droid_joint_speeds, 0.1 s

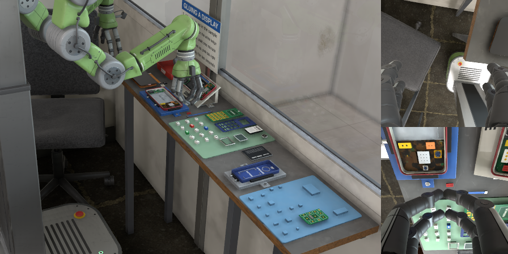R joints -8 -13 45 81 107 150 121, 455 -191 56, 0 -17 -98, 100 0 0, 0, tips 18 -9 144, 18 6 144, -18 8 144, -18 -8 144. L joints 23 -37 62 90 65 -153 138, 352 314 78, 0 0 -100, 12 -99 0, 126, tips 18 74 147, 18 -74 147, -18 -74 147, -18 74 147. Torso joints 739. Base. Camera -406 -1742 961, 43 76 -49, 88 -47 5

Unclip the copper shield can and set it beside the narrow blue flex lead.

[-0.45, -0.02, -0.02, 0.04, -0.15, 0.19, 0.29, 1.00, 0.000, 0.000, 0.000, 0.000, 0.000, 0.000, 0.000, 0.000, 0.000, 0.000, 0.000, 0.000, 0.00, 0.00, 0.00, 0.00, 0.00, 0.00, 0.00, 0.00, 0.000, 0.000, 0.000, 0.000, 0.000, 0.000, 0.000, 0.000, 0.000, 0.000, 0.000, 0.000, 0.000, 0.000, 0.000, 0.00]
